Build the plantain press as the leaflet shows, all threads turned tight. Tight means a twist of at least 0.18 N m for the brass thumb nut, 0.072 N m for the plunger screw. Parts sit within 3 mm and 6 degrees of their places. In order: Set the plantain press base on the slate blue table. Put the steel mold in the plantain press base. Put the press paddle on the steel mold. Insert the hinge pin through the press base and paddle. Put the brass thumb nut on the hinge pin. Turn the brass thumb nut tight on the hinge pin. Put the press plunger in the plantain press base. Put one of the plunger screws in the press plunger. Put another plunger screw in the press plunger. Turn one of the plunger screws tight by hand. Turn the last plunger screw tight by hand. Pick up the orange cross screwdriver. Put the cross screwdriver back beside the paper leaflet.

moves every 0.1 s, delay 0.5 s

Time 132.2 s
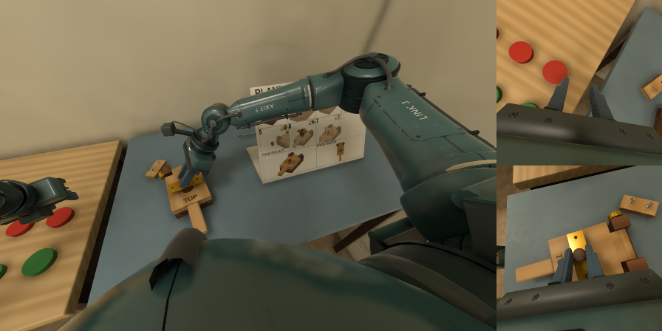C548 R454596321444580477463501593022e556532330 L382595307467583546582500558037e367546214 E482548

hold
hold
hold
hold
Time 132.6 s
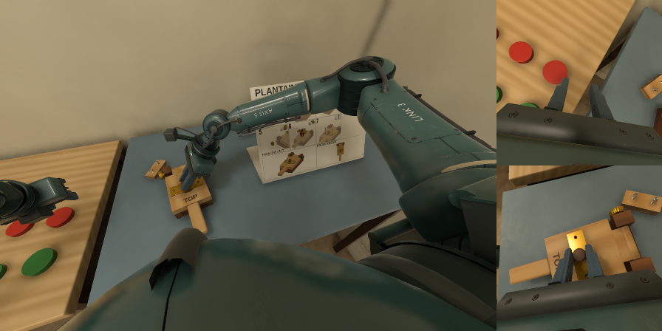C548 R454598321444580477463501593023e556532330 L382595307467583546582500558037e367546214 E482548

R504489501
R507477503499500499500
R508462504
R507453502
R504451501
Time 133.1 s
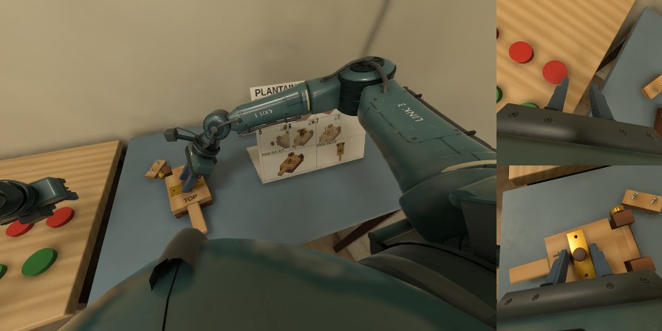C548 R454599321444580477463501593038e556532330 L382595307467583546582500558037e367546214 E482548

R501457500
R500470500e501485497
R500480501e502487497
R500490501e500495499
